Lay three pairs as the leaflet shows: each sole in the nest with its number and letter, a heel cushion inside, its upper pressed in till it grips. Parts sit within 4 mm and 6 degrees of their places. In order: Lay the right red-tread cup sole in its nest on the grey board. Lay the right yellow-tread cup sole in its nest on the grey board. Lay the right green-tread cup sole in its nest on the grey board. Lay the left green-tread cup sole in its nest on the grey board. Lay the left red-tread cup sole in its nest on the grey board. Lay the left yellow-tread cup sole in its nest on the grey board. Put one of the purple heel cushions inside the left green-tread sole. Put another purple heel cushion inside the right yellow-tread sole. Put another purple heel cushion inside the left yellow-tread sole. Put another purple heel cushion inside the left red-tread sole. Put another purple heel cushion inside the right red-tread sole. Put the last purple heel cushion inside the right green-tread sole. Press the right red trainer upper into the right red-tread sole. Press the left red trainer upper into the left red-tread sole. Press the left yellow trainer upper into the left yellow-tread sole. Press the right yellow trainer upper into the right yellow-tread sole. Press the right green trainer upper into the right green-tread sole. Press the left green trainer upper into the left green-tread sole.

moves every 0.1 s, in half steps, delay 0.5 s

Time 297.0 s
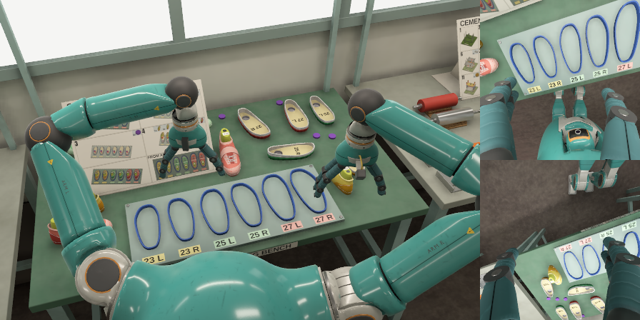C543 R562688427500600501400500505126t500425646i512574647m488574647e613646374 L468696452500600499600500496126t500575645i512426647m488426647e398650431

hold
B504498504
B514494515
B528489530
B540485543
B549482552
B554480556
B555480557
B551481553
B542484545
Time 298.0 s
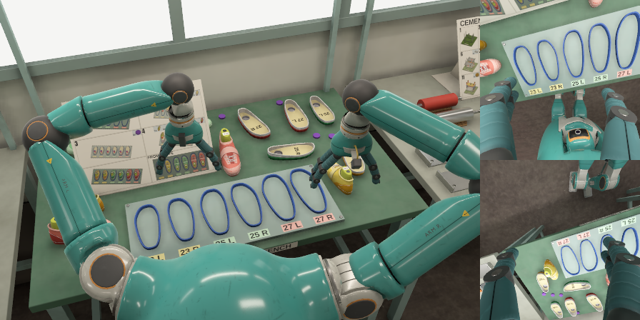C543 R560688438500600501400500499126t500425646i512574647m488574647e615646385 L465696458500600500600500502126t500575645i512426647m488426647e396650432

B531488534
B518493520
hold
hold
hold
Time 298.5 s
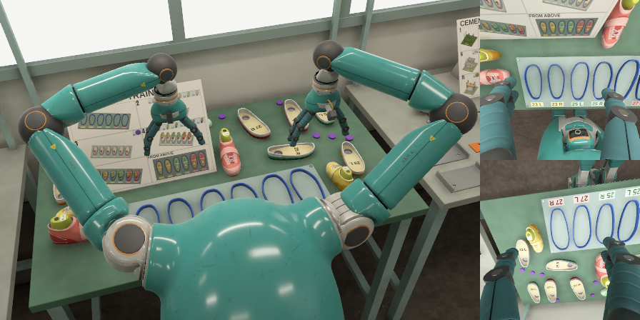C543 R550689481500600500402500478126t500425646i512574647m488574647e614646438 L452697480500600499597500523126t500575645i512426647m488426647e390650439

hold
hold
hold
hold
hold
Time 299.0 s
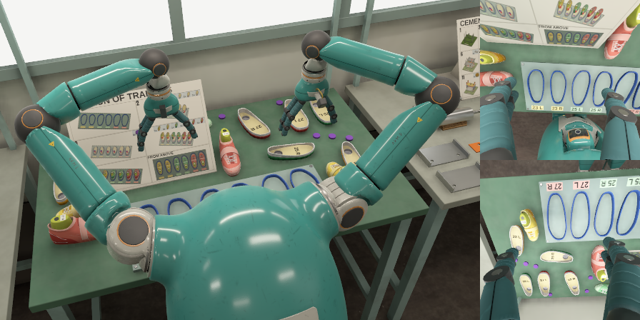C543 R546688489500600501404500473126t500425646i512574647m488574647e611646456 L448696483500600499596500527126t500575645i512426647m488426647e388650441

R500500502500502500500
R503500505500506502500
R507500509501512504500
R511498516503520507500
R515498521503526509500e515514494
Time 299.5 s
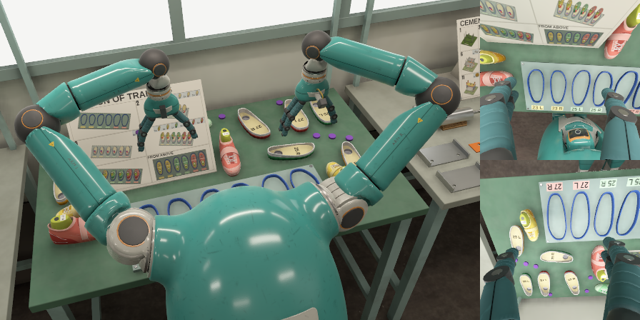C543 R546688489500600501404500473126t500425646i512574647m488574647e611646455 L448696483500600499596500527126t500575645i512426647m488426647e388650441

R518500525500534510500e517516495
R521500532500540512500e521522497
R524502537500546514500e522530500
R526506541499552516500e524536502
R525510545497556518500e523540506
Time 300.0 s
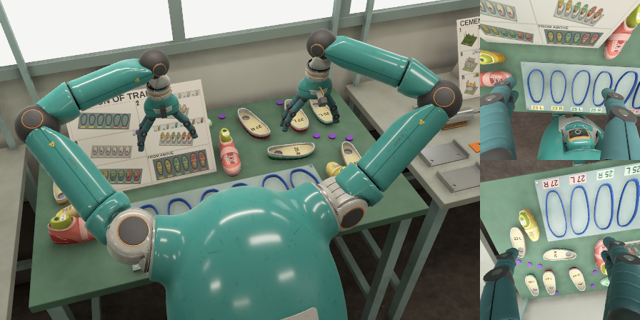C543 R548688492496600502401496485126t500425646i512574647m488574647e613648455 L448696484500600499596500527126t500575645i512426647m488426647e388650441

R525514547493558519500e523542510
R522520550490562521500e520546513
R517526554486564522500e515548519
R513532555484564522500e510552526
R505538558481562519500e505554533
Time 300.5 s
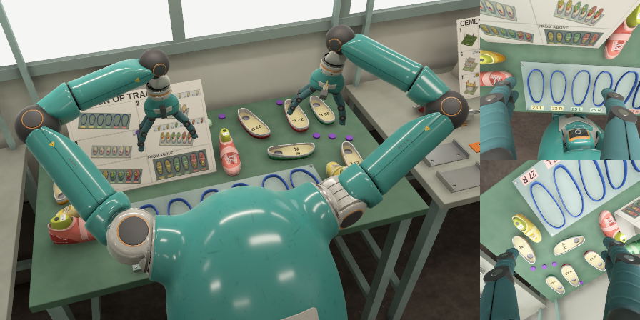C543 R554689502483598506405483528126t500425646i512574647m488574647e618655455 L448696484500600499596500527126t500575645i512426647m488426647e388650441

R496544558477562516500e497552540
R483546564473568516500e490552549
R472548560471564513500e481542552
R465548553474558510500e475534551
R455548549475554506500e469530552
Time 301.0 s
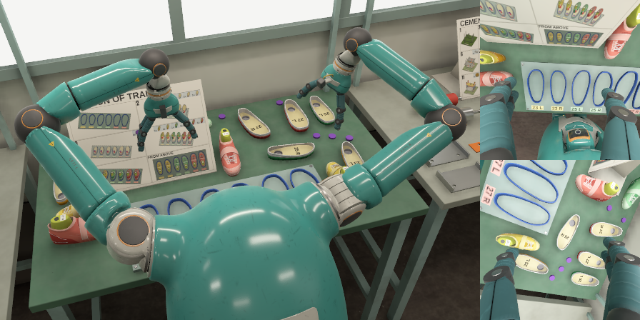C543 R558696516468594508442474577126t500425646i512574647m488574647e623668460 L448696484500600499596500527126t500575645i512426647m488426647e388650441

R449546548473552502500e461520554
R444542545476552498500e457512552
R440538541479550494500e453508551 Le500500500
R439534536483546493500e451502551
R438526534487544492500e448492544 Le500496498
